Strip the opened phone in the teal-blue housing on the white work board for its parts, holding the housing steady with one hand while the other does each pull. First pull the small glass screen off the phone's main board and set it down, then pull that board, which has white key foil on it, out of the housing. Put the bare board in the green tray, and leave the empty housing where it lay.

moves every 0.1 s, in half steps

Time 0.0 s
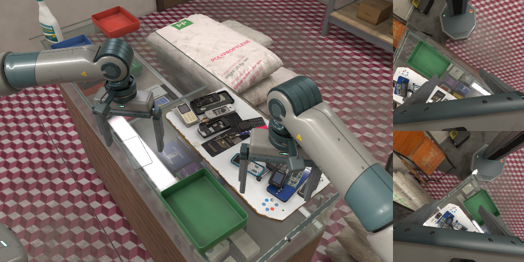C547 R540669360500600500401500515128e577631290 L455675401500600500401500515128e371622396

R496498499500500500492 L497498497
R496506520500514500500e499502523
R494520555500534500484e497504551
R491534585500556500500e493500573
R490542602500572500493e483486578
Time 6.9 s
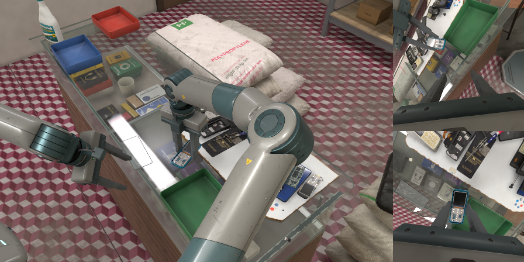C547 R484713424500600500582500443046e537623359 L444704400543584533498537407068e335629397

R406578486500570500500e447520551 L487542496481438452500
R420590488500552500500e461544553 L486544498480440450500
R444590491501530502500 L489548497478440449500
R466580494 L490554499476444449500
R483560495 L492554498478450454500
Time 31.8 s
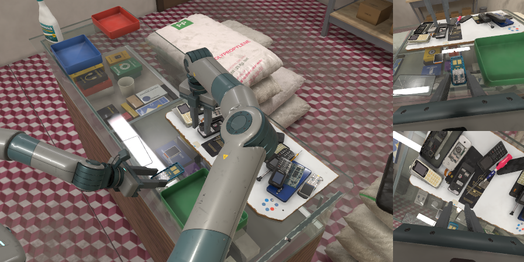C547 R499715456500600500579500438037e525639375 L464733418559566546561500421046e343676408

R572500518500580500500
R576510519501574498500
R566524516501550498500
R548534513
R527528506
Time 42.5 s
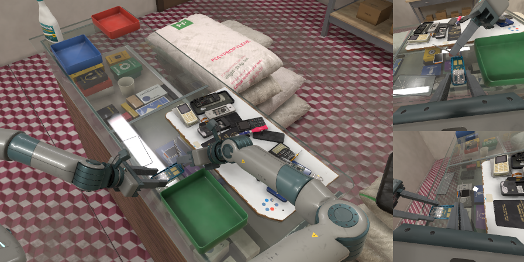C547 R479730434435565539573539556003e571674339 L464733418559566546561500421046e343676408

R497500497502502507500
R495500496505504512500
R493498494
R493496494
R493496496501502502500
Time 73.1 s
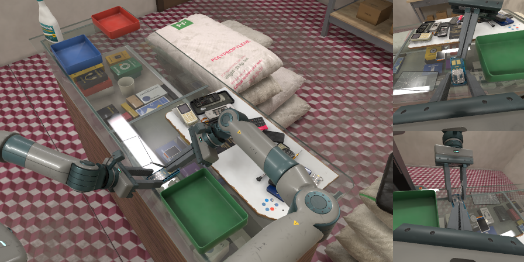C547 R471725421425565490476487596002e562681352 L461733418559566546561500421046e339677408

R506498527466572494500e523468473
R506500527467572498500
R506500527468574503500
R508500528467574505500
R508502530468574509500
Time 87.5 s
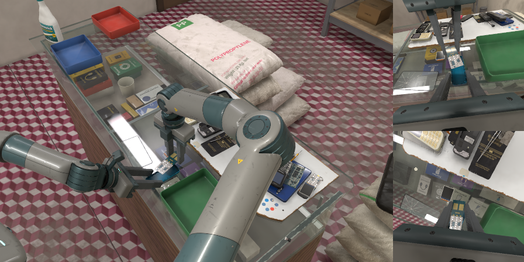C547 R477727435495600504576506435036e533637369 L461733418559566546561500421046e339677408

R537402480e522452463
R544404453499500498500 L499510498499500502524
R552422426497500497500 L499504498e504492501
R557446407495500496500 L502498494
R560474391495500496500 L505496491
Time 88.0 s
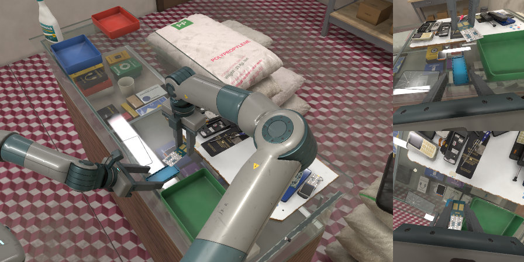C547 R486709426497600504576505435036e542627358 L460733419559566546562500421069e339676408

R560496384495500496500
R554522385495500496500 L501496496
R547542393495500496500 L497494497
R534560414495500496500e545522461 L484476491
R522572440497500497500 L472452481
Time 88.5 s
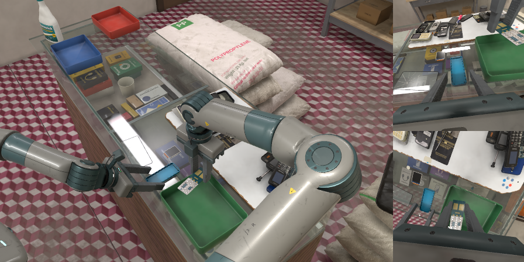C547 R497713405499600502576502435036e557628343 L461732417559567546561500421070e339675408

R510574466 L457426468
R503572484 L448412459e454432486
R500564494 L441402453e449422481
R499556498 L440400450e449420476
R498542499 L441404453e445426473
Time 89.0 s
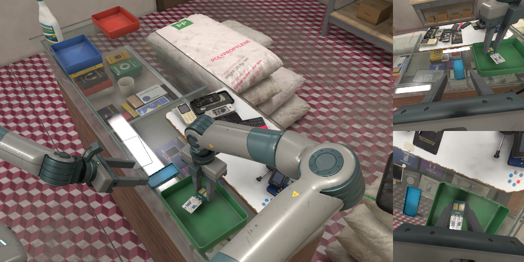C547 R500729399500600500576500435036e559634344 L450714409559567546561500421070e330661404

R499532498e502530513 L447416455e452432473
R499520498e505532510 L463444470
R499514498e508532509
hold
R498504499500500500514
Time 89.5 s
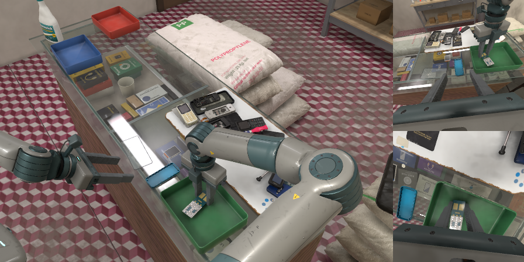C547 R500734399500600501576501435036e561640345 L443703404559567546561500421070e324651401

hold
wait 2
L499498498
hold
hold
R496464499
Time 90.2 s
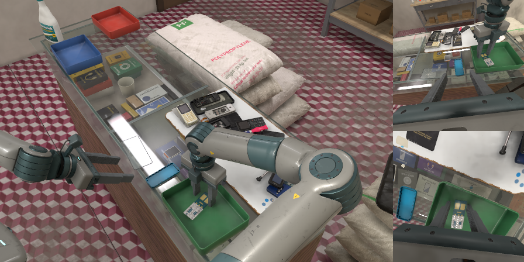C547 R500734399500600500576500435050e560640346 L443703404559567546561500421070e324651401

R491430503500500500503
R479398513500502500500
R465390521500504500509
R445396536500508500500e448444528
R429410548500512500505e430446546
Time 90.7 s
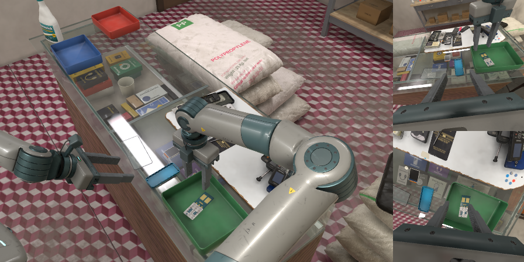C547 R493714404500600501574501432064e556631346 L443703404559567546561500421070e324651401

R414434557500514500500e414456562
R403458565500516500506e407470572
R401492566500518500500
R403522565500516500500
R418550557500514500500
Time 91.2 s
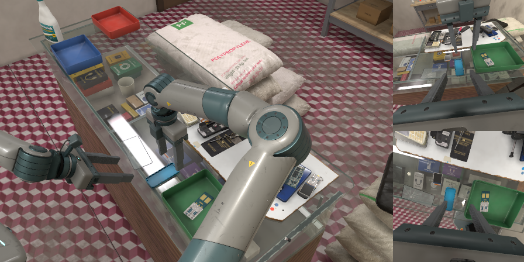C547 R473710418500600500565500424070e537625360 L443703404559567546561500421070e324651401

R437568544502510501500
R461570526
R479560513
R493538504
R498518499
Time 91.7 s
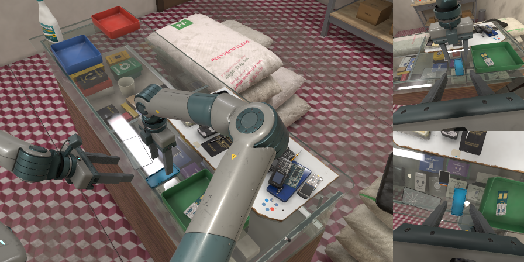C547 R466723423500600500562500422070e529631369 L443703404559567546561500421070e324651401

hold
hold
hold
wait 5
R501520496500502500496
R501542496498502499500
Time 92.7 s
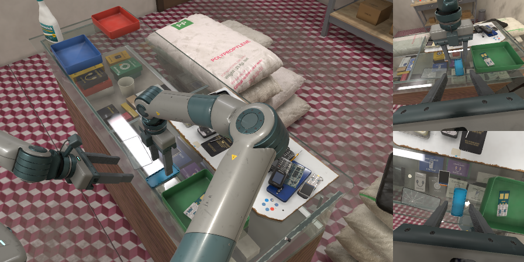C547 R466725423500600500562500422066e529632369 L443703404559567546561500421070e324651401

R502558494
R501554496
R499544496e497522511
R501532498e495516509
R499520498
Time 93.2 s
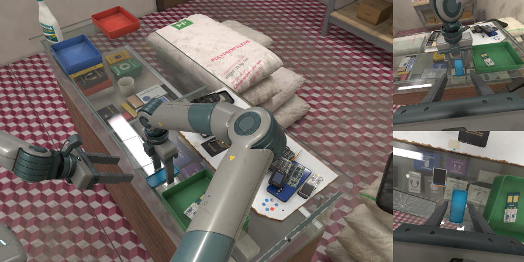C547 R467735422500600500562500421066e529637372 L443703404559567546561500421070e324651401

hold
hold
hold
R499500498500500500460
R501500498500500500460
R501500496500500500460
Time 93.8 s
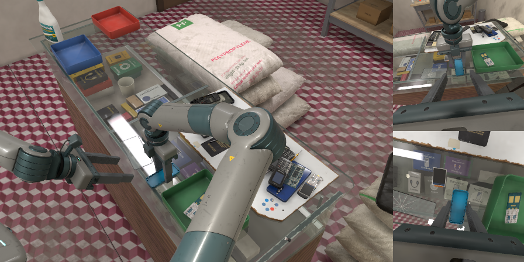C547 R466735422500600500562500421046e529638372 L443703404559567546561500421070e324651401

R501500496500500500490
R501500498500500500490
R501500498500500500490
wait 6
R505474497
R513444498500498500500
R533412502500482500500
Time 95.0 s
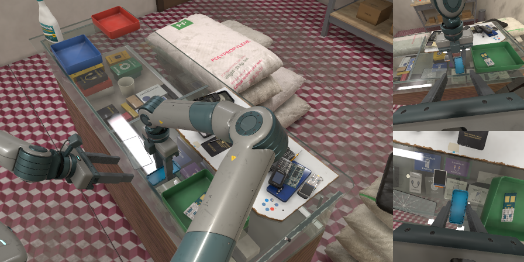C547 R467732422500600500562500421046e529636371 L443703404559567546561500421070e324651401

R556396502500462500500
R580404505500440500500
R591420509500426500500
R597444511498418499500
R595460510500414500500e549514469
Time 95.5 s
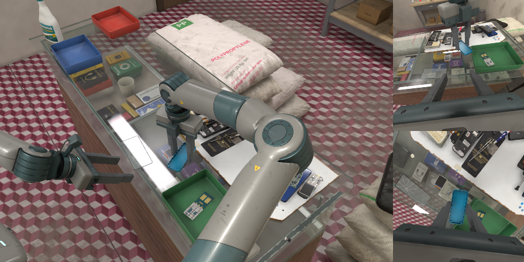C547 R485713425500600500591500459046e540633362 L443703404559567546561500421070e324651401

R594472507500412500500
R592480507500412500500
R592488507501412498500
R593496509501412498500
R595506510501412498500
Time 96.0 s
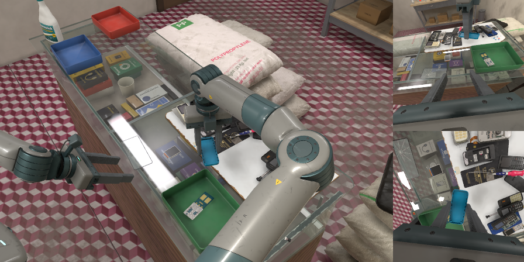C547 R505710427500600500597500523046e551638356 L443703404559567546561500421070e324651401

R597514511500412500500
R604528508500414500500e535540479
R606540509500416500500e533542481
R602562510500430500500e527544485
R589576508501448498500e524552490
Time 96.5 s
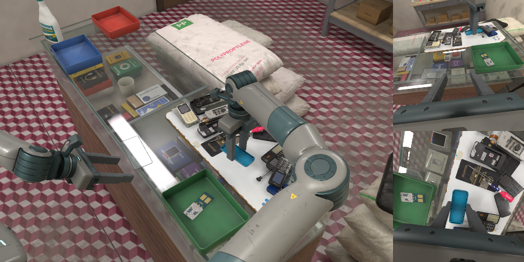C547 R527719429499600499568501574046e559647351 L443703404559567546561500421070e324651401

R565580505501470498500e518552497
R541572502e511540499
R518558501
R507542498
R501524498502500501500
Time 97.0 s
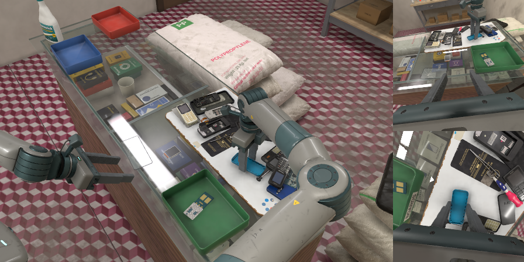C547 R535733430500600499561500579046e561654350 L443703404559567546561500421070e324651401

hold
hold
R498500499500500500520
hold
hold
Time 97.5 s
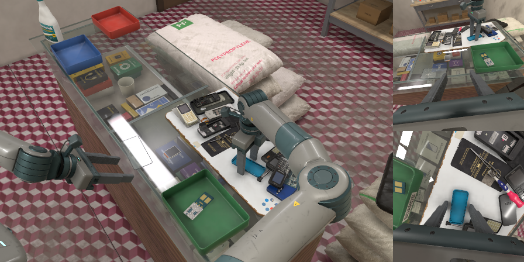C547 R535733430500600500561500580066e562655350 L443703404559567546561500421070e324651401

hold
hold
R499500498
hold
L499498498
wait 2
R497472497
R496444493
R492410485
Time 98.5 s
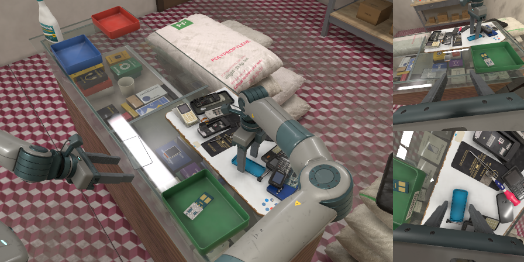C547 R535730430500600500561500579066e562654349 L443703404559567546561500421070e324651401

R488392471
R482386457
R478390447
R476402441e508454467
R476416441e508458467
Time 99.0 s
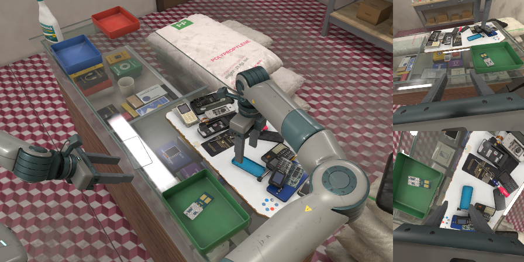C547 R531706421500600501561500580066e564644342 L443703404559567546561500421070e324651401

R482444455
hold
hold
hold
hold
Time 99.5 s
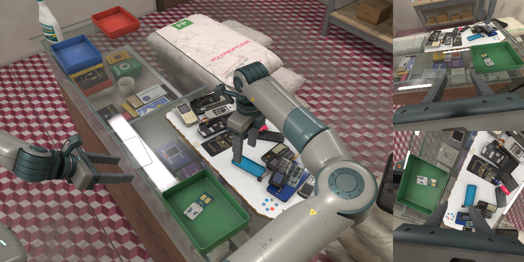C547 R530701416500600500561500579066e565641339 L443703404559567546561500421070e324651401

hold
hold
R497496497
R494496498
hold
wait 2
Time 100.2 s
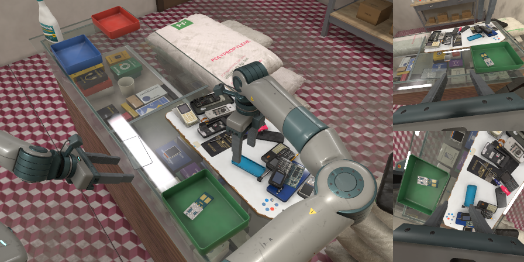C547 R529701416500600500561500579066e565640339 L443703404559567546561500421070e324651401

hold
hold
hold
hold
hold
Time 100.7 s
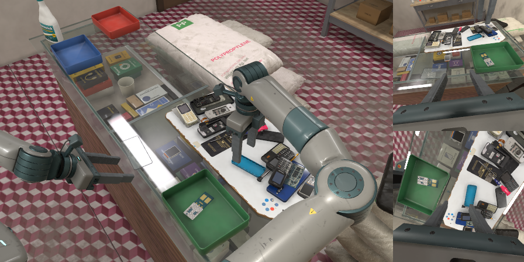C547 R529701416500600500561500579066e565640339 L443703404559567546561500421070e324651401

hold
hold
hold
hold
hold
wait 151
done
